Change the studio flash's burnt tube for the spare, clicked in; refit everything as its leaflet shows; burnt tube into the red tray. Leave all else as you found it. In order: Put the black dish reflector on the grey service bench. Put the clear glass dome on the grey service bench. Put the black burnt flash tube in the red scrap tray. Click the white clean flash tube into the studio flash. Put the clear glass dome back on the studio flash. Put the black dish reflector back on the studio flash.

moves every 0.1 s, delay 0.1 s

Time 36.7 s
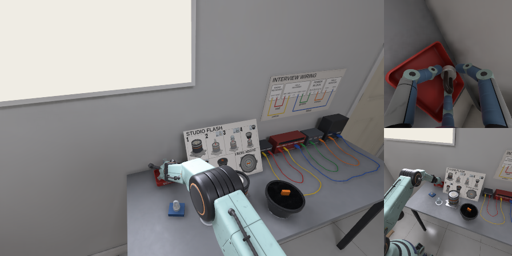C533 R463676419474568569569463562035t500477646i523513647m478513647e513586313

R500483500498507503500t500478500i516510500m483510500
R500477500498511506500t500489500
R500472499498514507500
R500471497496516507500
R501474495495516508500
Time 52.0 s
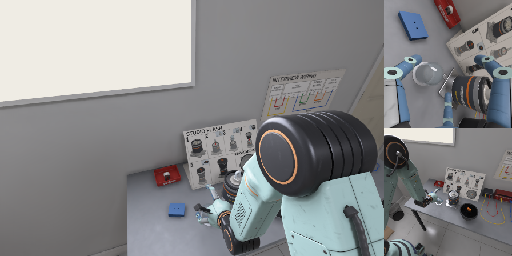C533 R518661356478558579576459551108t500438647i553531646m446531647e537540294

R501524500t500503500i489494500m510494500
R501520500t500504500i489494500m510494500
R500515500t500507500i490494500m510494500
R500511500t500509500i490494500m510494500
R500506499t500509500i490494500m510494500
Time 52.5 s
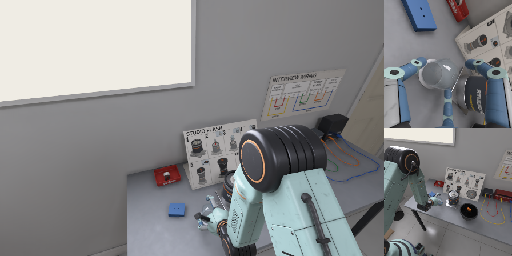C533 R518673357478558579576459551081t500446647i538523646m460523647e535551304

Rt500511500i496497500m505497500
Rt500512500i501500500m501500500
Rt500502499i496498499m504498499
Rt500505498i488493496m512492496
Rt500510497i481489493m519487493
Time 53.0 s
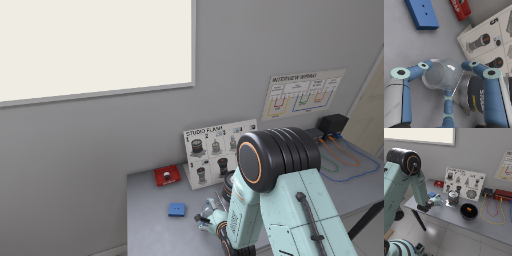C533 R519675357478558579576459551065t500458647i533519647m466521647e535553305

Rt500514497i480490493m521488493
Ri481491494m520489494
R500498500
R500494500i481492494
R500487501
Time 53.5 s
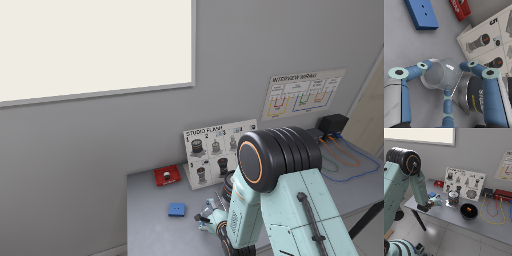C533 R519674357478558579576459551061t500457646i530517646m467518646e535552304

R500480501
R500473500
R499468500
R499472500
R500480500
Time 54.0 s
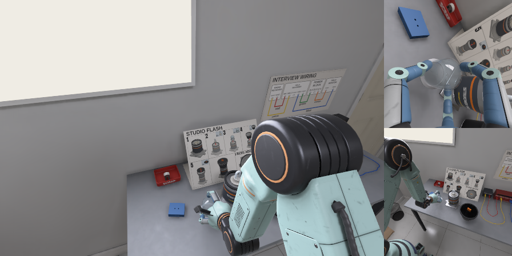C533 R518661357478558579576459551061t500457646i530517646m467518646e537541296

R501490500
hold
hold
hold
R500489500i482493494m521490493
R500476501
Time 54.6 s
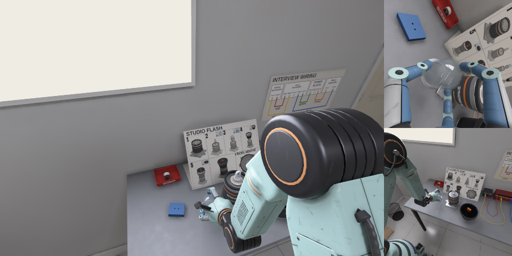C533 R519657357478558579576459551061t500457646i530517646m467518646e539537291

R500462500501500499500
R500453500
R500449501500500500500
R502448503
R511453509500503500500
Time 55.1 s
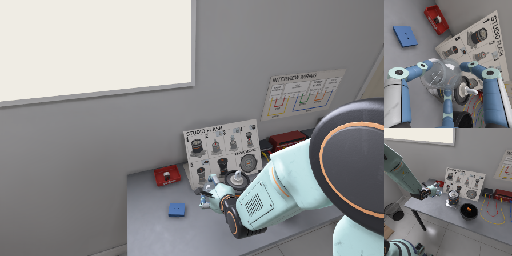C533 R518636357478557579576459551061t500457646i530518646m467518646e544523271

R522461516500505500500
R531475523500507500500
R538489528500509500500
R540497531500510500500
R541501530500510500500
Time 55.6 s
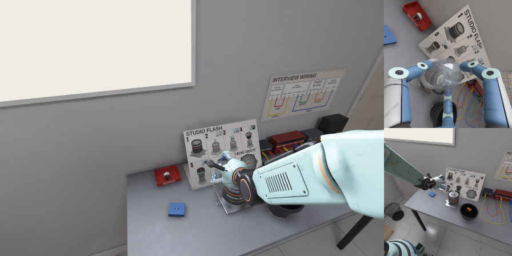C533 R531619366486557581581459543061t500457646i530518646m467518646e549518260

R537507527501509500500
R531514522501507499500i481493494m522491493
R518523513500504499500
R506530504
R500531500
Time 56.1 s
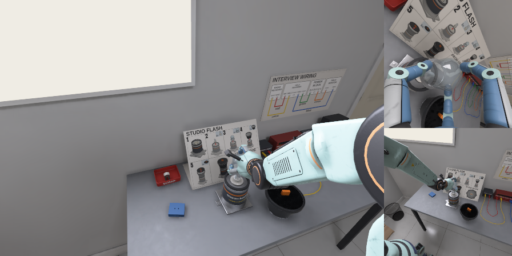C533 R549625379497558582585459532061t500457646i530518646m467519646e551523273

R499528499
R500522499
R500516499
R500508499
hold
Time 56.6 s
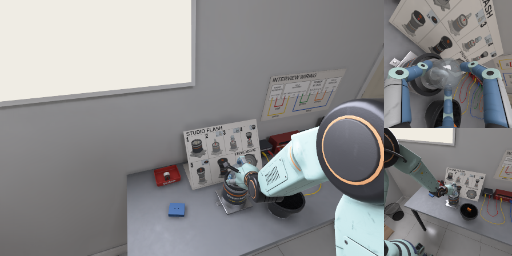C533 R549638379498558582585459531061t500457646i530518646m467519646e551529283

hold
R500500500
hold
R500501500
R500503500
R500504500
R500503501
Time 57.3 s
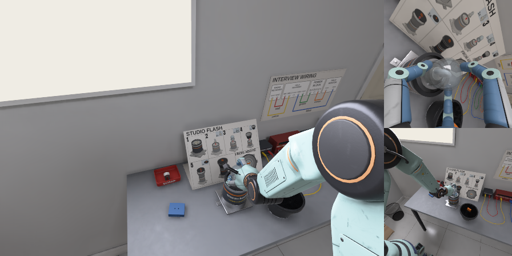C533 R549640379498558582585459531061t500457646i530518646m467519646e551530284

R500503500
R500503500
R500504500t500512497i481494494m522490492
R500504500
hold
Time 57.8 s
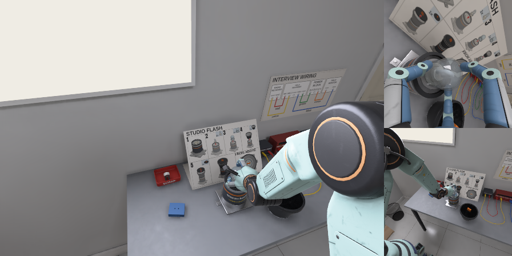C533 R549642380498557582585459531061t500458646i530518646m467519646e551531286

hold
Rt500509498i485495496m516492495
R500499500t500503500i495498499m505497499
R500494500t500499500i501500500m499500500
R500488500t500497500i503502500m498501500
R500481500t500495500i504503500m497503500
R502474500t500484500i518510500m485509500
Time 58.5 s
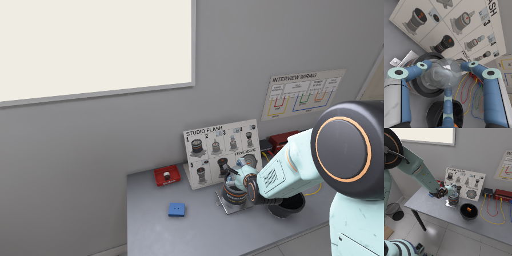C533 R549640379498558582585459531065t500456646i531519646m466520647e551530284

R507465499498502500500t500474500i527515500m475514500
R515460497496504500500t500467500i533518500m469517500
R529467494492507500500t500465491i533519493m467518493
R540479492488510500500t500467483i533519484m467519484
R543492491486511501500t500474482i526515483m474515483
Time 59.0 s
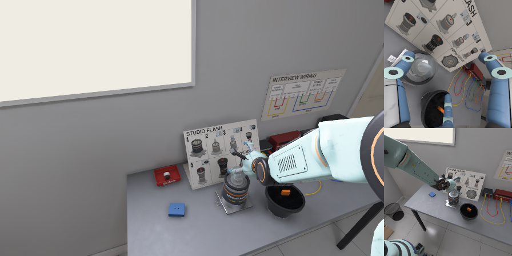C533 R556622378502563578587461529142t500417645i568540646m432540646e552522269

R541502492485510502500t500486490i517509488
R541507493485510502500t500491493
R540511493485510502500t500497496
R538514493485509503500t500499498
R534515494485508504500
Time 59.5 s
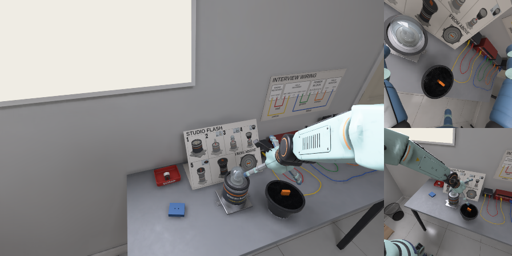C533 R578624373512581557593471521142t500393629i594554630m406554630e556522270

R529518494484508504500
R525521496484507505500
R520525497484506505500
R516529498484505506500
R512532499484504507500
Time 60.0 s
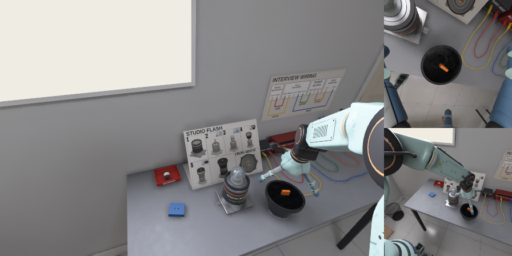C533 R593635370510595528598485515142t500392628i595554630m406555630e564530282

R510532499485503507500
R507527500488502505500
R504520500491502504500
R502511499495501502500
hold
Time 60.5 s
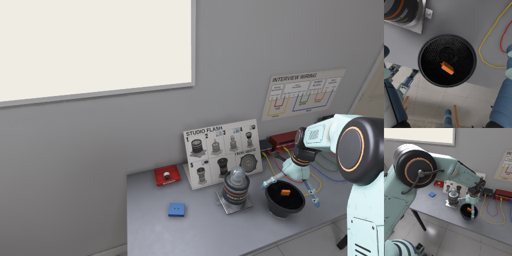C533 R597650369500600503599500512142t500392628i595554630m406555630e571544297

hold
hold
R500510501500501500500t500506505i495497504m506497504
R500520500500502500500t500512510i489494508m511494508
R499522500t500511509m511494508
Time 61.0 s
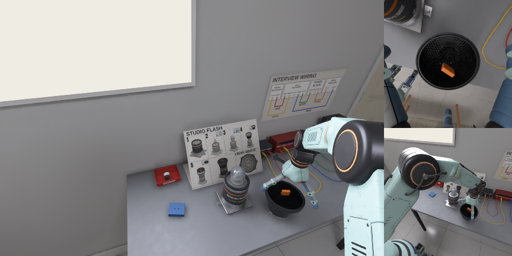C533 R598653369500600502599500511142t500395631i592553632m409553632e572545299

R499519500501502500500t500513509i491495506m510494507
R500515500t500512508i491495507m510494508
R500509500500500500500t500511507i489493508m510494508
R500505500t500509505i489494507m510494506
Rt500508503i489494505m512493504
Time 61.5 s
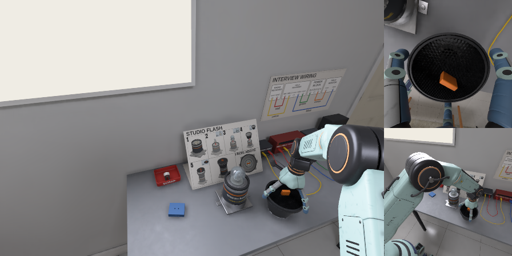C533 R597662369499600502600500509142t500414645i576544643m424544644e573549302

Rt500507502i500501500m506496502
Rt500499499i493496503m507496503
Rt500510502i477487507m521488507
Rt500522505i461477508m537478507
Rt500527506i459477507m541477506
hold
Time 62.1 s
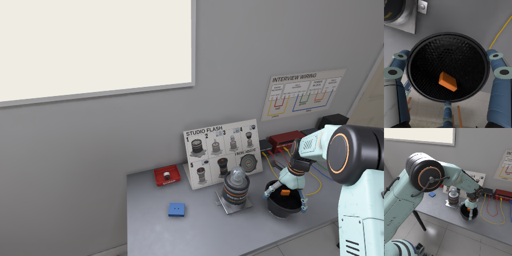C533 R598662369500600502600500509142t500418645i572541645m430540646e573550302

R500497500m540479506
R500494500
R500487500t500527506
R500480500
R500471500
R500467500
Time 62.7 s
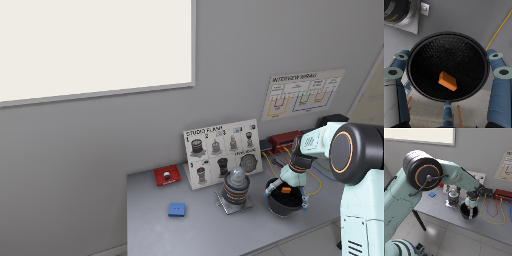C533 R597657368500600502600500509142t500418645i573541645m430540646e572547300

R500471500
R500479500
R500489500t500528506i461477507m538479506
hold
hold
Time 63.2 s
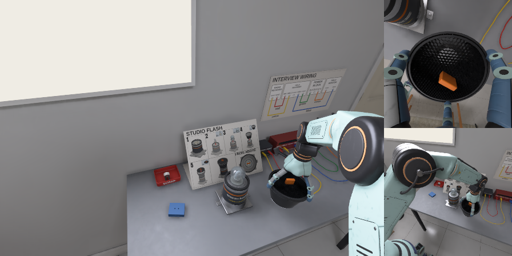C533 R597644369500600502600500509142t500418645i573541645m430540646e571542296

R500488500500496500500
R500475500500492500500
R500462500500487500500
R500453500500483500500
R499449501500482501500
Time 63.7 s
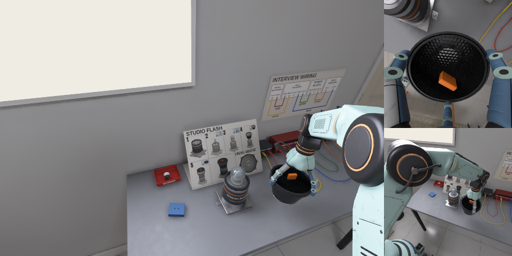C533 R597635368499600502598500521142t500417645i573541645m430540646e570539293

R498450501499482501500
R492456502499482500500
R485463504500482500500
R477472506500482500500t501529506i461476507m537479506
R469480508500481500500
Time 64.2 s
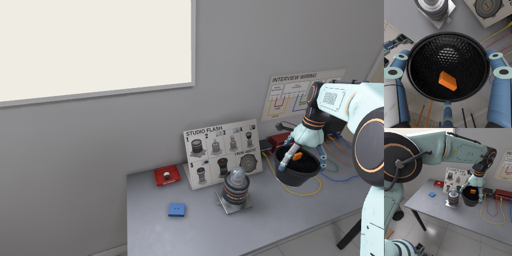C533 R594610369498600502585501553142t500417645i573541645m430540646e567534288

R461488511500481501500
R454494512500482501500
R451498513500482500500
R450499512500482500500
R450500512499481501500
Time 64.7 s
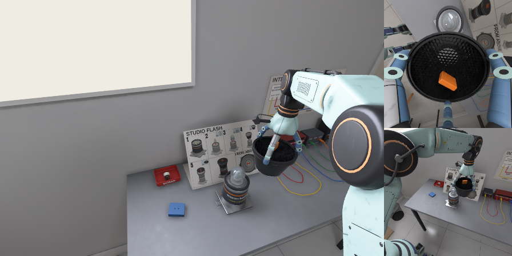C533 R572604375498600501561500580142t500417645i573540645m430540646e559535290

R452502512499482501500
R461510511500486501500
R472520507501490501500t501530506i462476507m536479506
R486526503501495501500
R496528500
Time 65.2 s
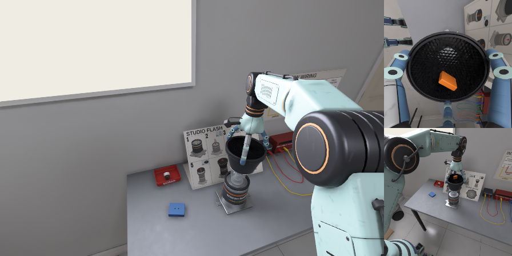C533 R549609380498600500535501594142t500417645i573540645m430540646e551539295

R501527499t501529506m535478506
R501525499500500500500
R500520500
R500513500
R500507500t501529506
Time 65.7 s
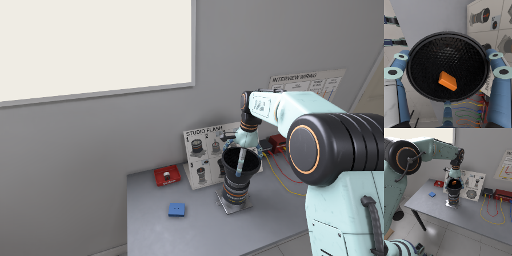C533 R548623381497600500534501594142t500417645i573540645m430539646e551541297

Rt501530506
Rt501530506
Rt501530506
Rt501530506
R500501500501498500500t501530506m534478506
R500503500501496499500t501530506
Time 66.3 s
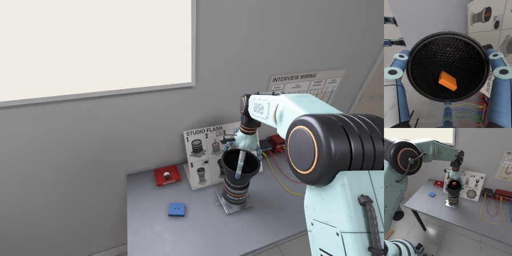C533 R548625381497600500534501594142t500417645i573540645m430539646e551541297

R500503500t501530506
R500503499500499500500t502530506
R500503499t502530506
R500503500t502530506m534479506
R500503500t502530506i463475507
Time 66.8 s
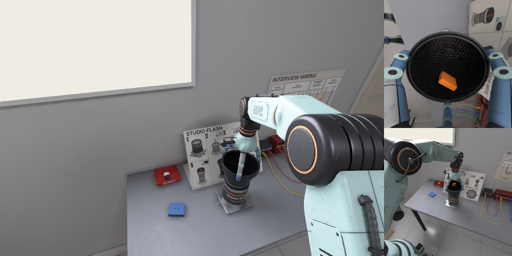C533 R548627381498600501530500595142t500417645i573540645m430539646e551541297

R500503500t502530506
Rt502531506
Rt502531506
Rt502530506
Rt502531506
Rt502531506
R500500500500504500500t502531506
R500500500500508500500t502531506
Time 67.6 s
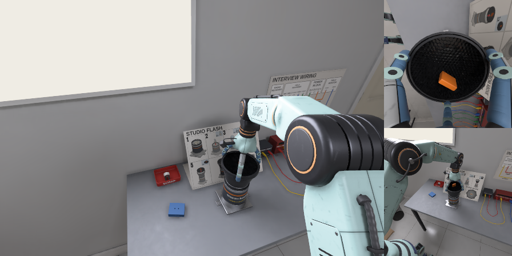C533 R548628381498600501530500595142t500418645i573540645m430539646e551542298

R500500500500513500500t502531506m533479506
R500500500500517500500t502531506
R500500500500518500500t502531506
R500500500500518500500t502531506
R500500500500519500500t502531506
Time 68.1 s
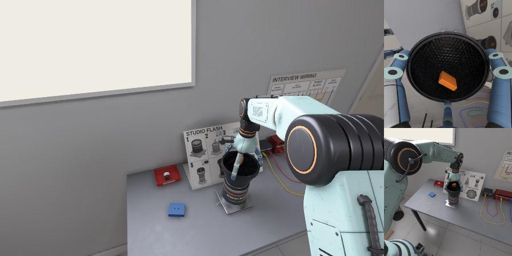C533 R548628381498600501550500587142t500417645i573540645m430540646e551541298

R500500500500519500500t502531506m532479506
R500500500500519500500t502531506m532478506
R500500500500519500500t502531506i462476507
R500500500500519500500t502532506m531477506
R500500500500520500500t502532506i461477507
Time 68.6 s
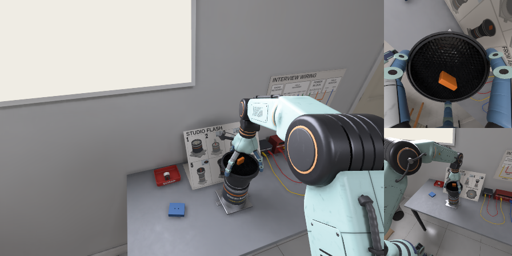C533 R548628380498600501578500562142t500417645i574539645m431540646e551541297

R500500500500517500500t502532506
R500500500500513500500t502532506i461478507m530476506
Rt502532506
Rt502532506i459480507m528474505
Rt503532506m526473505
